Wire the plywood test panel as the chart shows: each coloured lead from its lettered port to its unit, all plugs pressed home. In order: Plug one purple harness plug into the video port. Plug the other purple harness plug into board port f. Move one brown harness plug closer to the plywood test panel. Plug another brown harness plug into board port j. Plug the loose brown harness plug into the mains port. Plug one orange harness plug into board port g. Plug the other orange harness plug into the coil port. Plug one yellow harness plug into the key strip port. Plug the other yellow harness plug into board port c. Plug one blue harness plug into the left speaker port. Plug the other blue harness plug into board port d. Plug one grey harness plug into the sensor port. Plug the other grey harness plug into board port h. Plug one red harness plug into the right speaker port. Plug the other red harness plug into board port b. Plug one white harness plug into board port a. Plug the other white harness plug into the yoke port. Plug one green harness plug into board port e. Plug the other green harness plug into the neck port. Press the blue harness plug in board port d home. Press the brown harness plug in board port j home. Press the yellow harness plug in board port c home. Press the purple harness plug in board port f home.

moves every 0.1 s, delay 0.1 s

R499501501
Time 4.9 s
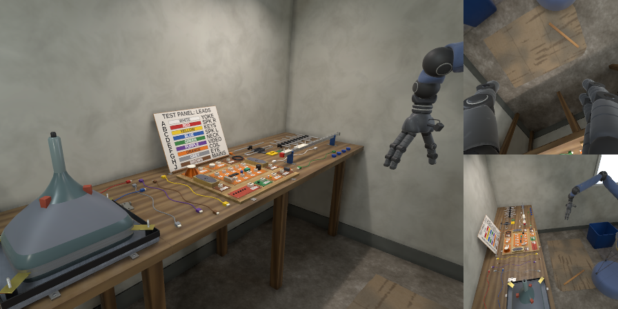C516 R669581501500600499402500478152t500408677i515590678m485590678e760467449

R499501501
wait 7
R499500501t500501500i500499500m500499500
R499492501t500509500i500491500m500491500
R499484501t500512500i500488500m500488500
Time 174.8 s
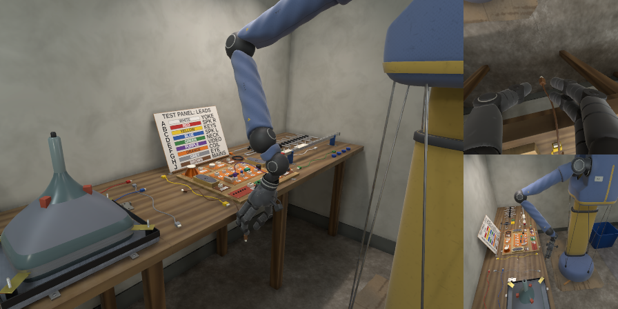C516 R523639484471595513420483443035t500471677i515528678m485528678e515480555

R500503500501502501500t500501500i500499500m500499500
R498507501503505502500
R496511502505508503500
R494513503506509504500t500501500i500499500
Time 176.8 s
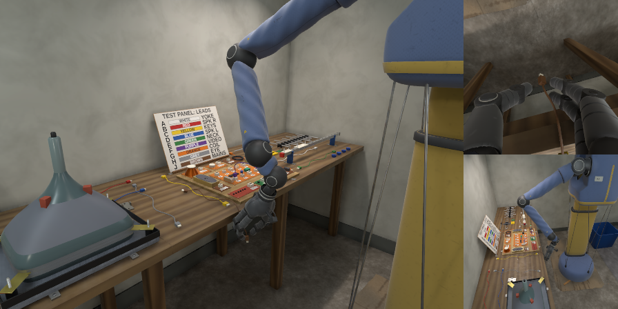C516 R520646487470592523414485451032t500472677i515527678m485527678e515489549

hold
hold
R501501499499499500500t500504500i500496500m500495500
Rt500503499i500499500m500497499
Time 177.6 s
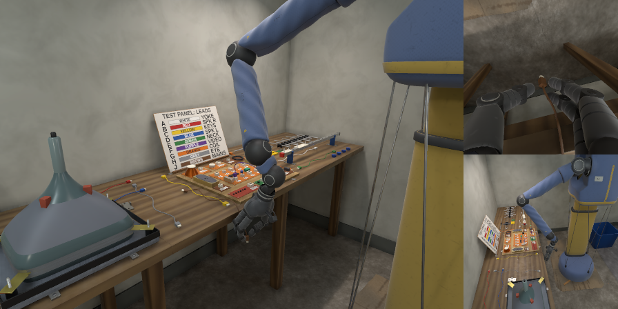C516 R520647486471594520415485449023t500477676i515523677m485523677e515488550

Rt500503500i500498500m500499500
Rt500501501i500499501m500499501
Rt500504500i500496500m500496500
Rt500504500i500496500
Rt500504500i500495500m500495500
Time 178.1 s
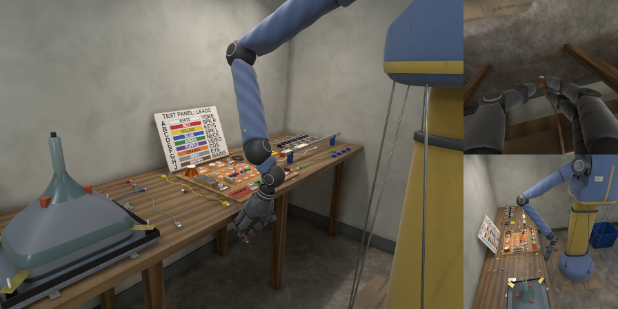C516 R520647486471594520415485449016t500480676i515520678m485520678e515488551

Rt500504500i500495500m500496500
Rt500504500i500495500m500496500
Rt500499500i500500499m500495500
Ri500500499
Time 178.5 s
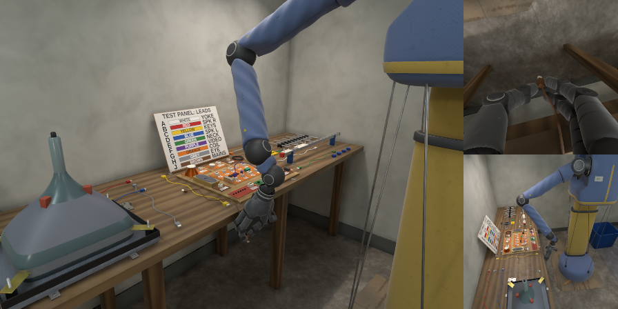C516 R520647486471594520415485449009t500484677i515517679m485515678e515488551

Rm500496500
Rm500495500
Rm500495500
Rt500502500i500499500m500499500
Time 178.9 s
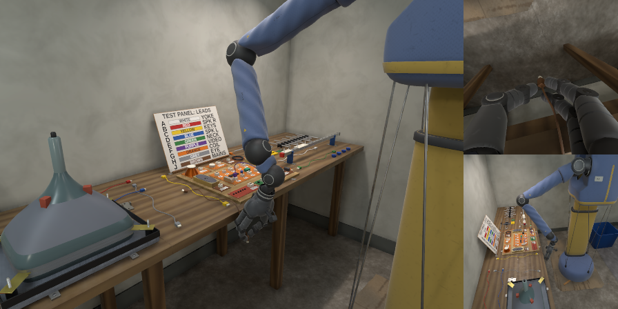C516 R520647486471594520415485449008t500482676i515517678m485510678e515488551

Rt500507498i500495499m500497498
Rt500505500i500496500m500495500
Rt500504501i500496501m500496501
Rt500497501i500502501m500497501
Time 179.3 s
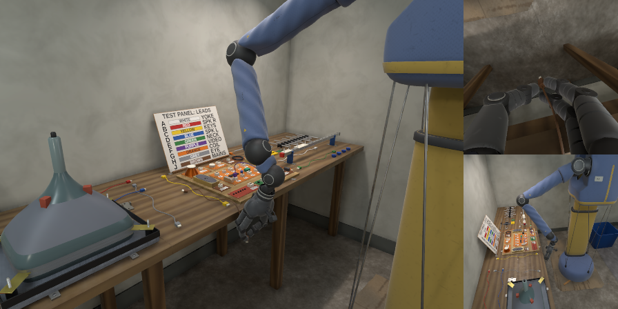C516 R520647486471594520415485449001t500486676i515514678m485506677e515488551

Rt500503499i500497499m500498499
Rt500509496i500492497m500495497
Rt500514495i500489496m500492496
hold
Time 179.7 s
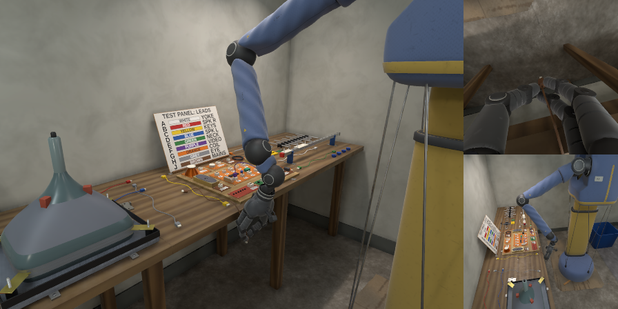C516 R520647486471594520415485449000t500488676i515513678m485502677e515488551

hold
Rt500507497i500492497m500495498
Rt500504498i500495498m500498499
Rt500503499i500496499m500499500
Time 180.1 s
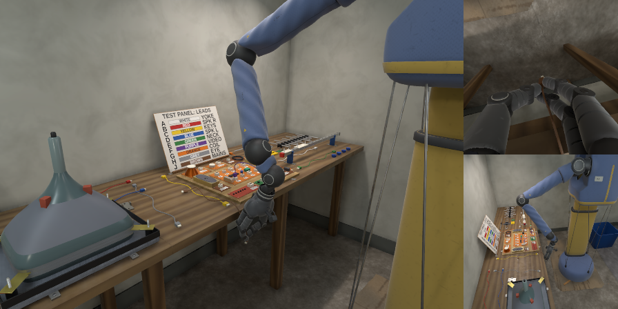C516 R520647486471594520415485449000t500490676i515512678m485502677e515488551

hold
hold
hold
hold
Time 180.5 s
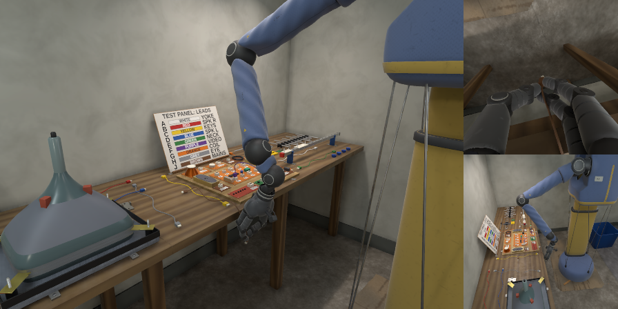C516 R520647486471594520415485449000t500489676i515513678m485503677e515488551

Rt500499499i500500499m500504500
Rt500491500i500507500m500514501
Rt500485500i500512500m500515500
Rt500486501i500511500m500519501
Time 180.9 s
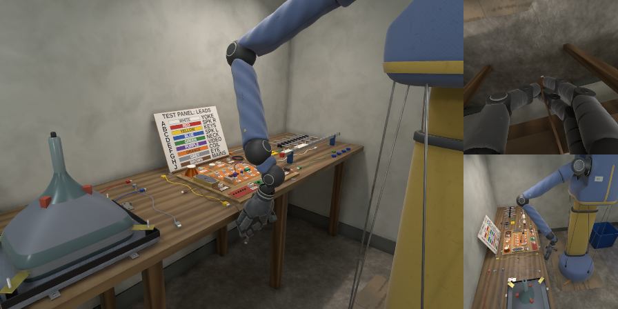C516 R520647486471594520415485449001t500487676i515514678m485506677e515488551

hold
Rt500497500
Rm500503500
hold
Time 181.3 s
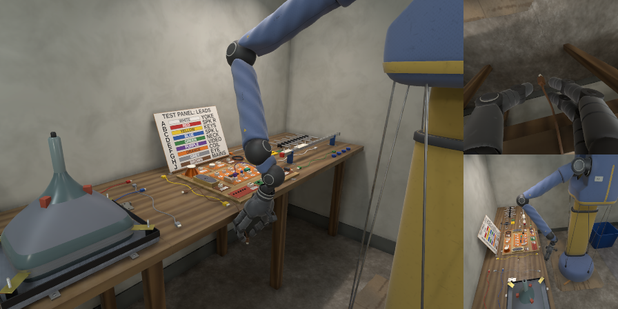C516 R520647486471594520415485449028t500474677i515525678m485525678e515488551

hold
hold
hold
hold
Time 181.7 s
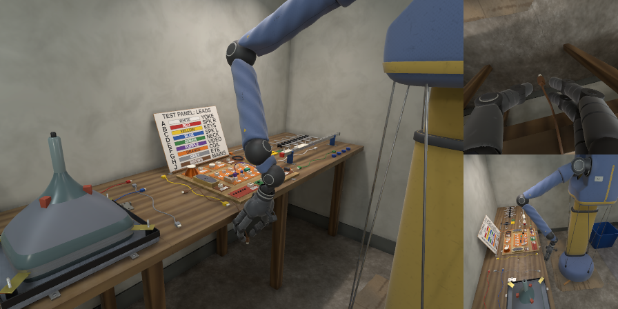C516 R520647486471594520415485449029t500474676i515525678m485525678e515488551

R502497499500499500500
R503493498499498500500t500497500i500503500m500503500e497492502
R506486497498497501500e496486506
R509480496498497501500
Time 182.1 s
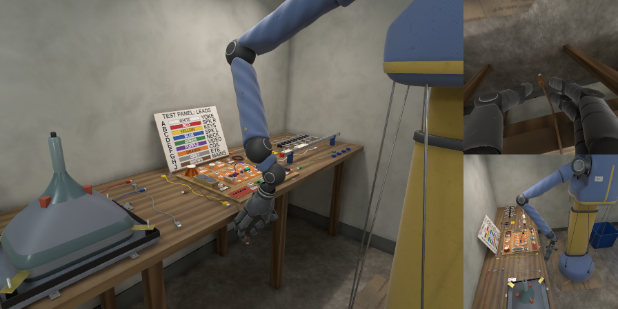C516 R521644485470594518417484447033t500472676i515527678m485527678e514486551

R512476496498496500500
R512476494497496500500
R510481496498497500500
R508488497499498500500
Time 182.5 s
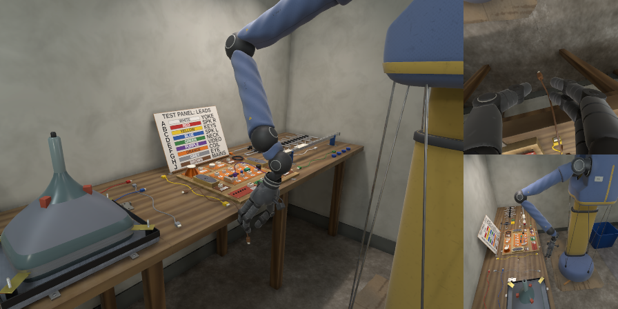C516 R526634483470594513419482444034t500471676i515528678m485528678e514479556

R505495498
hold
R501500500
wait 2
R502501501500498500500
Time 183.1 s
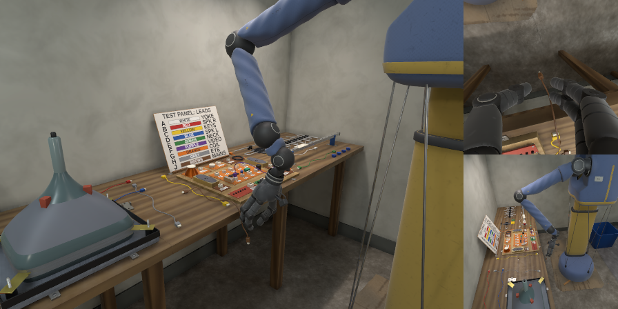C516 R526633483470594513420482443034t500471676i515528678m485528678e515479556

R502502502500494501500
R503504504500489502500
R504506505500485503500
R505507507501481504500
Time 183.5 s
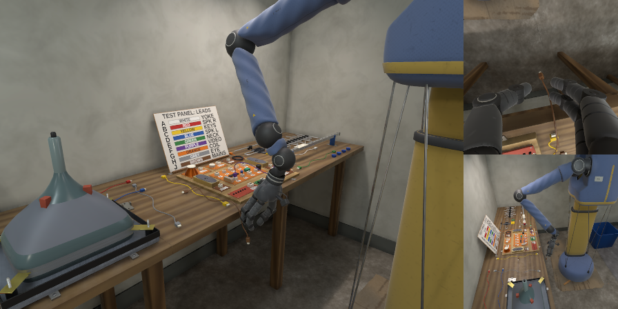C516 R527634484467594510427481435034t500471676i515528678m485528678e515477558

R505508508501479505500
R502511507501480505500e500501499
R498513505501483505500
R494513502500488504500
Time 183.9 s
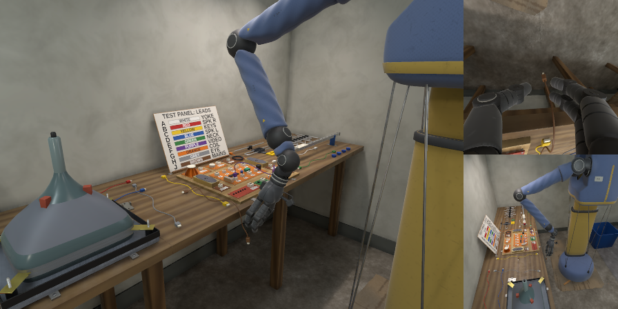C516 R528638486460592501449479417034t500471676i515528678m485528678e515478557

R493512502500492503500
R494509500
R496507499
hold
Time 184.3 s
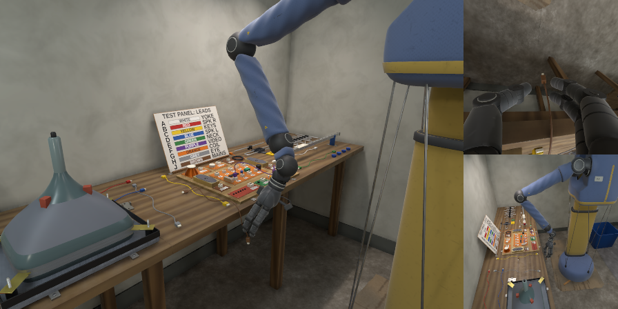C516 R525642487457590498458478412034t500471676i515528678m485528678e515481556

hold
hold
hold
R500504499500500501500t500505500i500495500m500495500
R498508498500500503500
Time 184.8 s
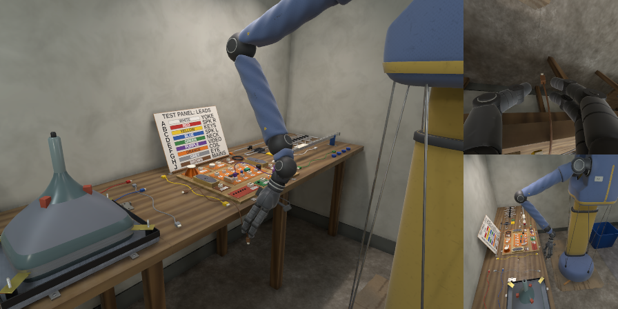C516 R524643487457590498458478412034t500471676i515528678m485528678e516481556

R496512497500499503500m500495500
R494514498499499503500m500498499
R495512498499500503500t500506499i500496499m500495499
R497509499500500502500t500502500i500498500m500498500
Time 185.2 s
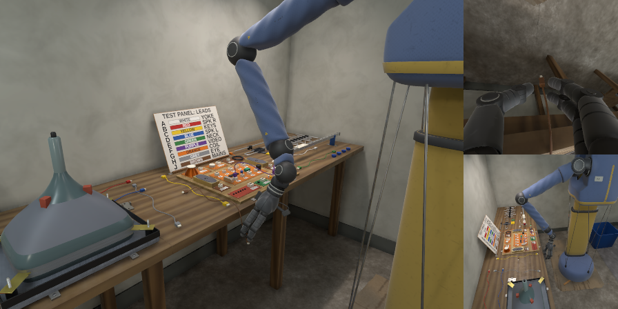C516 R522648486454589496459475412024t500476676i515523678m485523678e516487553

Rt500506498i500495499m500495499
Rt500498501i500501501m500501501
hold
Rt500502501i500496501m500496501
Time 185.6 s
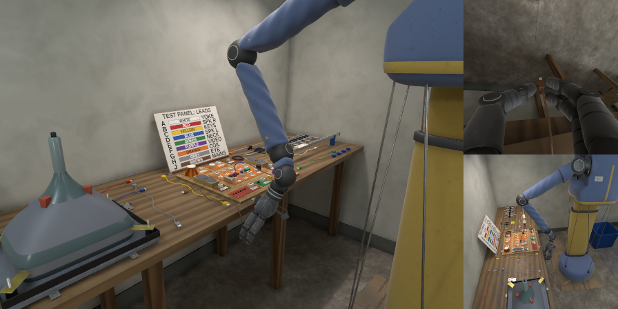C516 R521649486453588497460475412020t500478676i515521678m485520678e516487552

Ri500495500m500495500
Rt500505500i500494500m500494500
Rt500505500i500494500m500494500
Rt500505500i500495500m500494500
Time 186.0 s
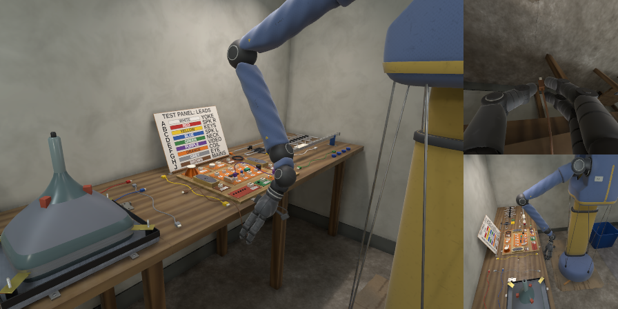C516 R521649486453588497460475412009t500483677i515515678m485515678e516487552

Rt500505500i500494500m500494500
Rt500501500i500499500m500494500
Rt500503498i500496498m500497498
Rt500508496i500493496m500496497
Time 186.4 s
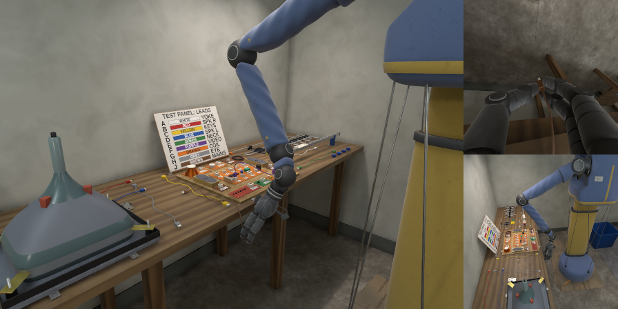C516 R521649486453588497460475412002t500485677i515513679m485508678e516487552

Rt500513494i500488495m500493496
Rt500512495i500489496
Rt500511496
hold
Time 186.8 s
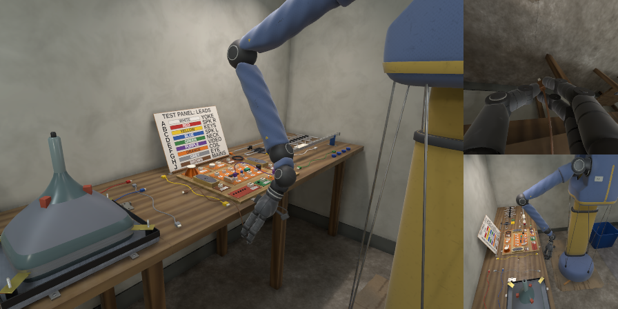C516 R521649486453588497460475412000t500489675i515512678m485503675e516487552

hold
hold
R501496499t500511495i500487495m500496499
R502491498
R504482497501498500500e495486505
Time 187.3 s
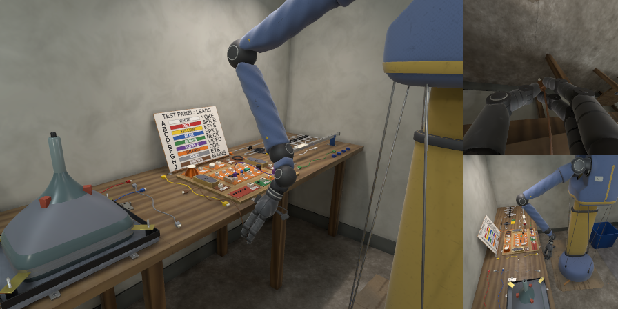C516 R521648485453588497460475412000t500489676i515513678m485503675e516486553

R505474496503496499500m500496498
R504466496506491498500
R503460498509486498500
R499456501511481496500
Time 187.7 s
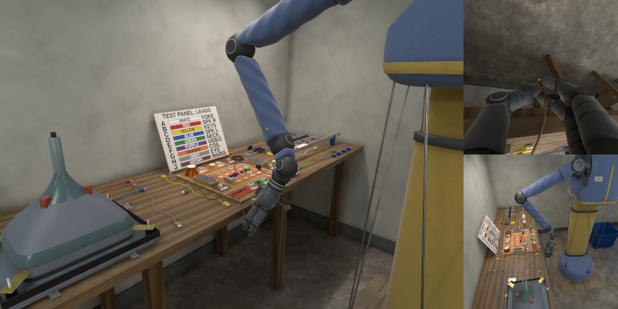C516 R522636484455589498467481407000t500489676i515513678m485502675e514476557

R495454504512478494500
R488453507510476493500
R484452511507476491500
R480451515503477489500
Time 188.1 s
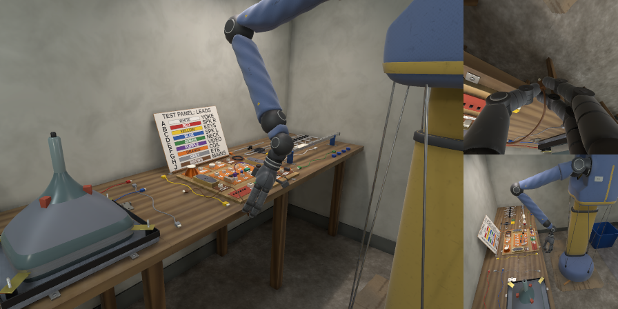C516 R519617486463593498498497400000t500489676i515512678m485502675e515455567

R478450518501478488500
R476450519499478488500
R476450518498477489500
R476450518497477489500
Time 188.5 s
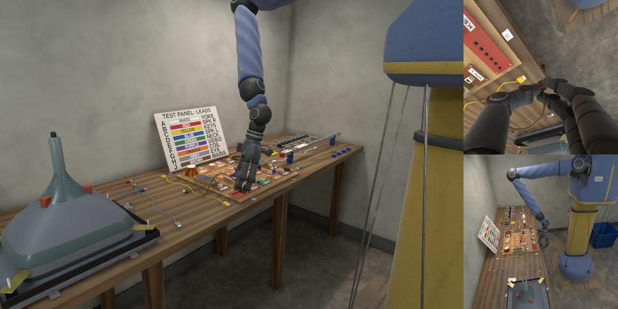C516 R510596493479597489529495405000t500489676i515512678m485502675e524429580

R476450518496477489500e532457524
R474450519495477490500e532466521
R474451519494477492500
R473452520495477495500
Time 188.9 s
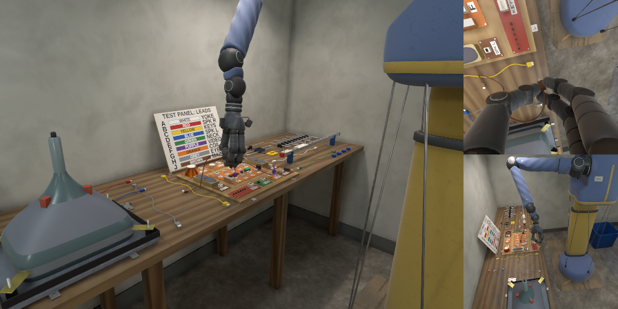C516 R502578499496598480555486417000t500489676i515512678m485502675e534416587

R471453520494477497500
R469455520494477500500
R468456522494477503500
R468457522494477505500e515488507
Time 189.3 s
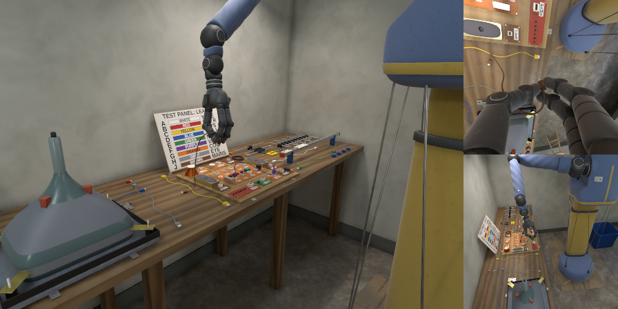C516 R489556508508596472580477445000t500489676i515512678m485502675e545405592

R467457523494477506500
R466456523494477506500
R468457523494477506500
R468458522493478507500
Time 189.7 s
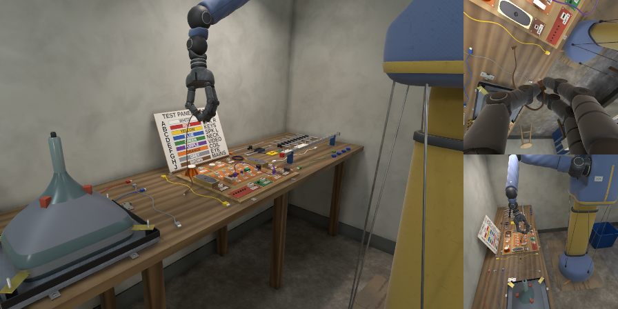C516 R475538518510594466595481476000t500489676i515512678m485502675e549400594

R468459521493478507500
R472462519494481506500e495498497
R477468515495484506500
R484478511497488504500
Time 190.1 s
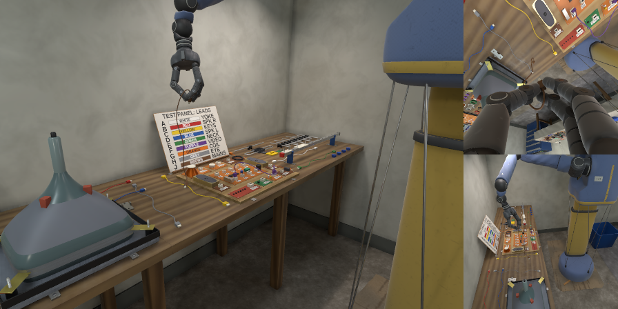C516 R462522526511591461599490506000t500489676i515512678m485502675e550397594

R490486507498492503500
R496494503
hold
hold
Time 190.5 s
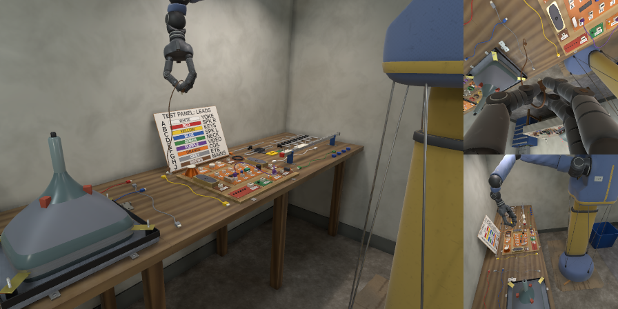C516 R458517529512590459599494516000t500489676i515512678m485502675e549397593

hold
hold
hold
hold
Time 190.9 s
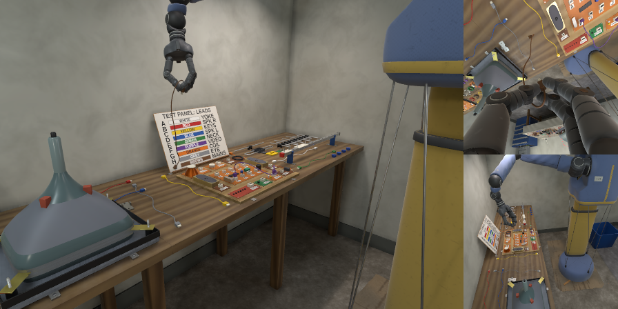C516 R458517529512591459599494516000t500489676i515512678m485502675e549397593

hold
R507500496499498500500t500514493i500485494m500495497
R513500491498497501500t500522488i500478490m500488494
R523501484495494502500t500524487i500477489m500487493
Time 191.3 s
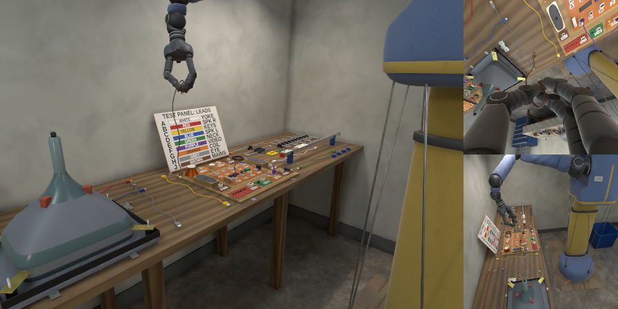C516 R459517529512590459598494517000t500489675i515512678m485502675e549397593

R532501478493491503500
R541502471491489504500i500476489e519495508
R546502467489488505500e522496509
R549502465488487505500e521499509
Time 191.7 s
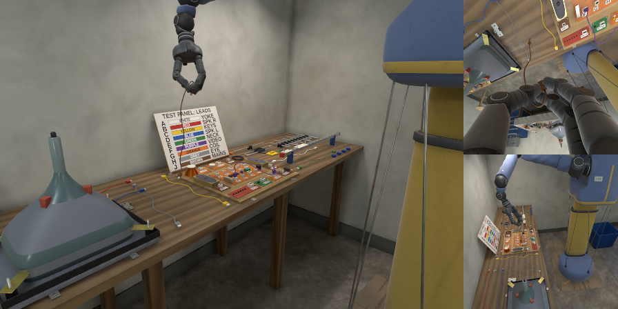C516 R473517518514586452595502531000t500490675i515513678m485500674e558394596

R550502465487487505500
R550503464487487506500
R549503465487487506500
R549502464487488507500e517501506
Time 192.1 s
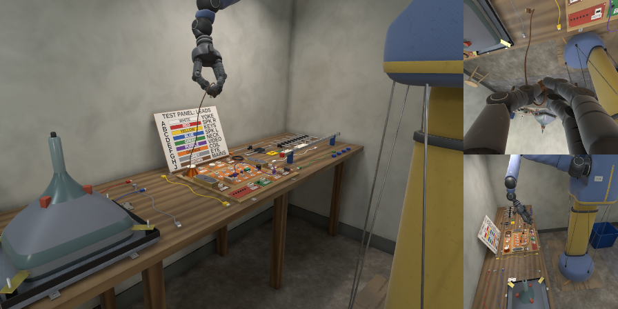C516 R493518503517579441587516546000t500490675i515513678m485500674e566392599

R549503465487489507500e516503506
R549504467487489508500e513503504
R548507472488489508500e510501503
R546514482491489508500e506499502
